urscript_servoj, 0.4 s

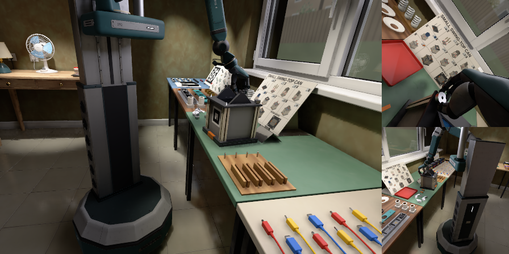R joints -52 62 102 -22 -14, 400 452 902, 14 -6 -99, 45 89 1, 14, tips 12 31 123, 24 63 125, 5 56 123. Torso joints 829. Base. Camera 959 -397 1095, -68 64 -36, 67 74 5
servoj([-0.9139, 1.0791, 1.7859, -0.3926, -0.2418])
rq_move(218)
set_thumb([0.012, 0.031, 0.123])
set_index([0.024, 0.063, 0.125])
set_middle([0.005, 0.056, 0.123])
set_torso([0.829])
set_base([0.000, 0.000, 0.0000])

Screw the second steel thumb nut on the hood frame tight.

servoj([-0.8812, 1.0868, 1.8021, -0.4242, 0.3113])
rq_move(254)
set_thumb([0.019, 0.041, 0.121])
set_index([0.023, 0.058, 0.123])
set_middle([0.006, 0.057, 0.123])
set_base([0.000, 0.000, 0.0005])
